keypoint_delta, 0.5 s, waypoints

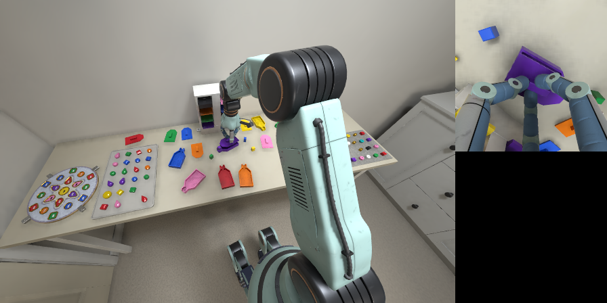R 14 560 519, 0 100 -2, -81 -1 -58, 9, tips 0 -11 146, 12 7 147, -11 5 147. Base. Camera 612, 0 79 61, 100 0 0

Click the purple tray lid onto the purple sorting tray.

R500528501491500493506500504t500507497i487495494m513496494
